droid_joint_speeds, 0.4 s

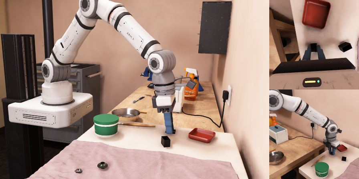R joints 26 40 86 7 45 -30, 647 -259 14, 17 1 -99, 0 -100 -1, 21. Torso joints 571. Camera 719 -1016 311, -25 94 -22, 97 26 3

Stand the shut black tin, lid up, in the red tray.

[0.00, -0.04, -0.02, -0.01, 0.06, 0.02, 0.89, 0.000]
